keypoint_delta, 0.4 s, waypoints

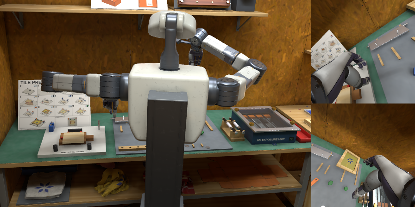R 216 463 1762, 0 100 0, 5 0 100, 96, tips 15 -12 123, 21 106 124, 4 106 125, -13 107 122, -28 104 102. L -210 719 1699, 0 100 1, 32 1 -95, 38, tips 15 -20 124, 24 -73 125, 7 -73 125, -10 -40 66, -22 -39 60. Base. Camera 869, 1 36 93, 100 -4 0

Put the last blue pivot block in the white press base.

R500500500 L625533492472500491528500505t500500500i500500500m500500500r500500500l500500500
